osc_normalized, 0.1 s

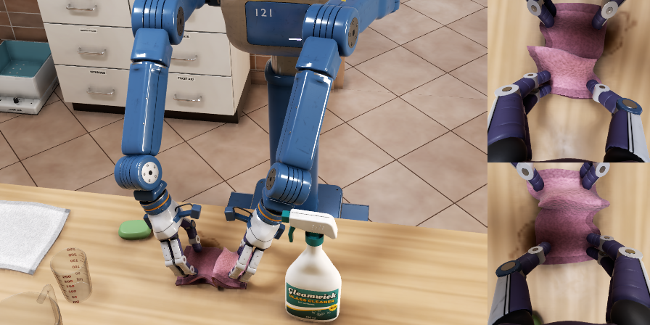R 683 -111 25, 8 39 -92, 100 0 9, 54, tips 0 -36 146, 12 35 147, -12 35 147. L 678 -7 24, 11 -41 -90, -99 -8 -9, 54, tips 0 36 145, 12 -35 147, -12 -35 147. Camera 1586 227 1113, -73 -17 -66, -19 98 -5

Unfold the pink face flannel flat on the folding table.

[0.004, -0.032, 0.002, -0.027, 0.005, 0.013, 0.13, 0.000, 0.000, 0.000, 0.000, 0.000, 0.000, 0.000, 0.000, 0.000, -0.002, 0.006, 0.001, 0.000, 0.000, 0.000, 0.12, 0.000, 0.000, 0.000, 0.000, 0.000, 0.000, 0.000, 0.000, 0.000]
